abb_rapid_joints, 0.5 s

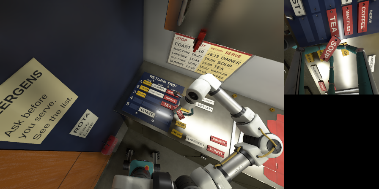R joints 116 58 -85 108 -77 105 -66, 488 -225 71, 0 -1 -100, 48 -88 1, 41, tips 0 -29 199, 22 13 199, -23 13 198. Torso joints 201. Base. Camera 214 -3 820, 45 5 -89, 10 -99 -1
MoveAbsJ [116.4,57.5,-84.9,108.1,-77.3,104.9,-66.0], vmax, fine, tool0;
g_MoveTo 41.4;
Set_thumb [0.0,-29.1,199.0];
Set_index [22.0,13.4,198.6];
Set_middle [-23.1,13.1,198.5];
Set_torso [201.5];
Set_base [0.0,0.0,0.0];

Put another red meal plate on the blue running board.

MoveAbsJ [111.7,45.8,-83.8,107.1,-79.5,101.3,-96.6], vmax, fine, tool0;
g_MoveTo 26.4;
Set_thumb [0.0,-19.7,197.0];
Set_index [18.7,6.3,197.0];
Set_middle [-21.1,7.2,197.4];
Set_base [-0.1,0.1,0.0];
